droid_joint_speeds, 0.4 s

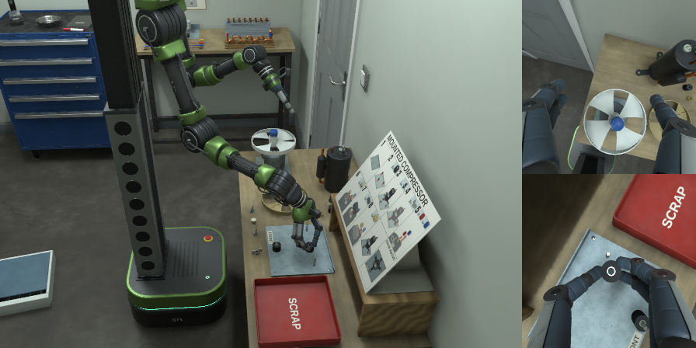R joints 41 14 73 32 -56 85, 532 -595 898, 17 -45 -88, -84 -52 11, 18, tips 0 -16 144, 12 18 146, -12 20 146. L joints -27 0 123 17 -76 117, 519 13 1100, 52 9 -85, 16 -99 0, 120, tips 0 69 146, 12 -68 147, -12 -68 147. Torso joints 771. Base. Camera 275 -1729 2017, 7 81 -59, 100 -8 1

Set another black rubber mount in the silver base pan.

[0.08, 0.22, -0.40, 0.18, 0.09, -0.23, 0.98, 0.000, 0.000, 0.000, 0.000, 0.000, 0.000, 0.000, 0.000, 0.000, 0.00, 0.00, 0.00, 0.00, 0.00, 0.00, 0.05, 0.000, 0.000, 0.000, 0.000, 0.000, 0.000, 0.000, 0.000, 0.000, 0.000, 0.000, 0.000, 0.000]
